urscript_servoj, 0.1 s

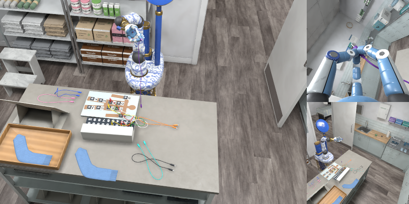R joints 12 -8 -3 73 78 56 118, 507 89 771, 77 63 9, 6 7 -100, 0, tips 0 -5 143, 10 1 144, -9 1 145. Torso joints 529. Base. Camera 1857 306 1796, -64 -6 -76, -11 99 1
servoj([0.2038, -0.1472, -0.0505, 1.2767, 1.3581, 0.9690, 2.0621])
rq_move(254)
set_thumb([0.000, -0.005, 0.143])
set_index([0.010, 0.001, 0.144])
set_middle([-0.009, 0.001, 0.145])
set_torso([0.529])
set_base([0.000, 0.000, 0.0000])

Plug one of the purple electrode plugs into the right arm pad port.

servoj([0.1951, -0.1567, -0.0347, 1.2887, 1.3468, 0.9570, 2.0593])
rq_move(222)
set_thumb([0.000, 0.010, 0.132])
set_index([-0.016, -0.009, 0.124])
set_middle([0.018, -0.011, 0.123])
set_base([0.000, 0.000, 0.0001])
